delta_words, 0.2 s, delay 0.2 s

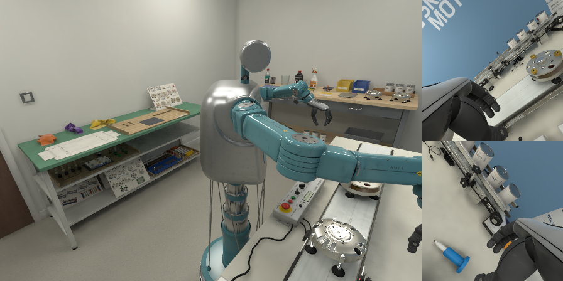R 506 494 371, -27 96 3, 80 24 -55, 48, tips 15 15 124, 24 78 126, 7 79 125. L 578 425 1127, 15 98 -10, -83 17 53, 26, tips 15 -26 125, 24 -67 125, 6 -67 125. Base. Camera 739, -2 41 91, 100 4 0

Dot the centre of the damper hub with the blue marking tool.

R left 48 up 26 away 72 tipaway 0 close 1t500500500m500499500 L right 0 close 1t500500500i500500501m500500500 B500500500
